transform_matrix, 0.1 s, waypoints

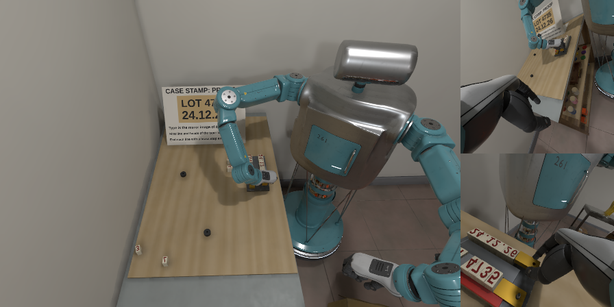R 339 -168 56, -29 -25 -92, -68 73 2, 10, tips 17 29 124, 16 62 126, 7 45 63. L 586 258 261, -2 2 -100, -6 100 2, 21, tips 15 -22 125, 15 -72 126, 7 -43 74. Base. Camera 940 154 925, -53 -46 -72, -64 76 -1
right matrix: -0.670 -0.684 -0.288 0.339 -0.637 0.729 -0.251 -0.168 0.382 0.016 -0.924 0.056; gripper: 0.010; thumb: 0.017 0.029 0.124; index: 0.016 0.062 0.126; middle: 0.007 0.045 0.063
left matrix: -0.998 -0.059 -0.022 0.586 -0.060 0.998 0.018 0.258 0.021 0.019 -1.000 0.261; gripper: 0.021; thumb: 0.015 -0.022 0.125; index: 0.015 -0.072 0.126; middle: 0.007 -0.043 0.074
base: 0.000 0.000 0.000

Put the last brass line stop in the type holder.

right matrix: -0.673 -0.681 -0.288 0.339 -0.637 0.732 -0.241 -0.167 0.375 0.021 -0.927 0.056; gripper: 0.000; thumb: 0.018 0.044 0.119; index: 0.018 0.046 0.120
left matrix: -0.998 -0.066 -0.023 0.586 -0.067 0.998 0.018 0.258 0.022 0.019 -1.000 0.261; thumb: 0.016 -0.022 0.125; index: 0.015 -0.071 0.126; middle: 0.007 -0.044 0.072
